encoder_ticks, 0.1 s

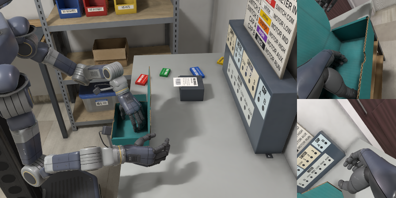R joints 78 12 -38 109 58 -52 42, 519 -366 941, 77 62 -19, 62 -78 -2, 38, tips 15 20 125, 21 73 126, 4 73 126, -12 73 121, -27 76 109. L joints 0 48 -51 84 44 -77 -8, 458 -122 818, 0 0 -100, -39 92 0, 82, tips 15 2 125, 21 -95 125, 4 -96 125, -12 -96 121, -28 -96 106. Torso joints 485. Base. Camera 340 -991 1614, 18 77 -61, 96 -26 -4
2933,2182,1611,3292,2703,1457,2523,38,15,20,125,21,73,126,4,73,126,-12,73,121,-27,76,109,2043,2590,1466,3008,2550,1175,1953,82,15,2,125,21,-95,125,4,-96,125,-12,-96,121,-28,-96,106,485,0,0,2048

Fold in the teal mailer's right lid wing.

2920,2180,1607,3295,2679,1474,2543,38,15,20,125,21,74,126,4,73,126,-12,73,121,-27,76,109,2042,2590,1465,3008,2549,1174,1954,82,15,2,125,21,-96,126,4,-95,125,-12,-96,121,-27,-97,107,485,0,0,2048
